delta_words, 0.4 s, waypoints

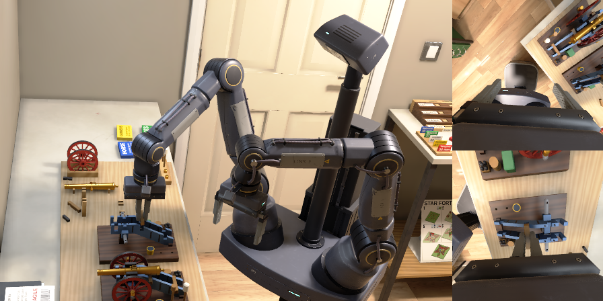R -85 1091 1440, 0 100 0, -98 0 -20, 9. L 163 957 1254, 0 100 0, -84 0 55, 110. Base. Camera 1208, 7 50 86, 99 -14 0

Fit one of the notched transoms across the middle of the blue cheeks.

R down 5 tipaway 1 close 9 L right 0 tipaway 0 B500500500
